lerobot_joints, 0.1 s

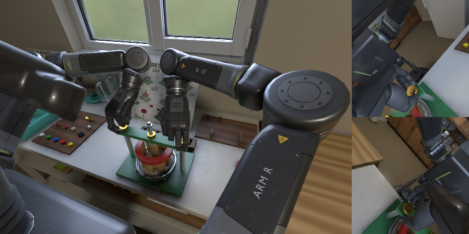R joints 133 22 -106 88 -37 112 49, 424 -112 925, 0 0 -100, -95 -31 0, 34, tips 15 22 125, 23 72 125, 6 71 125, -10 40 66, -22 40 59. L joints 127 21 -98 87 141 -115 -124, 422 99 924, 0 1 -100, 96 -29 0, 20, tips 20 -29 124, 24 -63 125, 6 -65 125, -11 -43 56, -22 -42 51. Torso joints 127. Base. Camera 112 -221 1288, 71 29 -64, 35 -94 -4
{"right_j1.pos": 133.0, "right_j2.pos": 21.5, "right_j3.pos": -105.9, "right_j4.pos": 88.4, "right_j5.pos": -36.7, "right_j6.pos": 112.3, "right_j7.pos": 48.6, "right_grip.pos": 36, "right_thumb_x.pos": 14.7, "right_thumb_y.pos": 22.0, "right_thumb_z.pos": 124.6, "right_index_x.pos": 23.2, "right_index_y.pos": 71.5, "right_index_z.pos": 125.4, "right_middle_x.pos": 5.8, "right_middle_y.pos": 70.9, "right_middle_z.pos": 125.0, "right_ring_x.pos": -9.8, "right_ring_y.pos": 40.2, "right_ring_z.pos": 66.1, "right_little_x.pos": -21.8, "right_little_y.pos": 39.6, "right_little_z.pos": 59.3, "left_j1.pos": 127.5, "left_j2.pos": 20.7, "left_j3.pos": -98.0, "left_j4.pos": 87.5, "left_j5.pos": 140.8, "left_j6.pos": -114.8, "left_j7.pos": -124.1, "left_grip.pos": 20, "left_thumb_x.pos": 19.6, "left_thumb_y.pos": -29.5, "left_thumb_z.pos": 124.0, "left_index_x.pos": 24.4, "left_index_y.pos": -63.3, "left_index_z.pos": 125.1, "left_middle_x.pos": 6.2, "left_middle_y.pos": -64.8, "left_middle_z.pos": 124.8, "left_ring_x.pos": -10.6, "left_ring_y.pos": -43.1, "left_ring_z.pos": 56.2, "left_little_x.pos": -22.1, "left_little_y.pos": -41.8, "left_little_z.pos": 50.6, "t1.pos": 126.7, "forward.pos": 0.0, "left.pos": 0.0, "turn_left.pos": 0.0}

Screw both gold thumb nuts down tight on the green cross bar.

{"right_j1.pos": 132.5, "right_j2.pos": 21.5, "right_j3.pos": -106.1, "right_j4.pos": 88.3, "right_j5.pos": -37.0, "right_j6.pos": 112.1, "right_j7.pos": 48.3, "right_grip.pos": 36, "right_thumb_x.pos": 14.7, "right_thumb_y.pos": 21.7, "right_thumb_z.pos": 124.1, "right_index_x.pos": 23.2, "right_index_y.pos": 71.5, "right_index_z.pos": 125.4, "right_middle_x.pos": 5.8, "right_middle_y.pos": 71.5, "right_middle_z.pos": 125.0, "right_ring_x.pos": -9.8, "right_ring_y.pos": 40.2, "right_ring_z.pos": 65.9, "right_little_x.pos": -21.6, "right_little_y.pos": 39.6, "right_little_z.pos": 59.4, "left_j1.pos": 125.4, "left_j2.pos": 21.2, "left_j3.pos": -96.3, "left_j4.pos": 87.3, "left_j5.pos": 140.1, "left_j6.pos": -114.9, "left_j7.pos": -121.9, "left_grip.pos": 5, "left_thumb_x.pos": 10.7, "left_thumb_y.pos": -63.5, "left_thumb_z.pos": 109.0, "left_index_x.pos": 21.1, "left_index_y.pos": -46.0, "left_index_z.pos": 118.4, "left_middle_x.pos": 5.3, "left_middle_y.pos": -49.5, "left_middle_z.pos": 117.9, "left_ring_x.pos": -10.8, "left_ring_y.pos": -43.3, "left_ring_z.pos": 56.1, "left_little_x.pos": -21.7, "left_little_y.pos": -41.8, "left_little_z.pos": 50.5, "t1.pos": 129.5, "forward.pos": 0.0, "left.pos": -0.1, "turn_left.pos": 0.0}
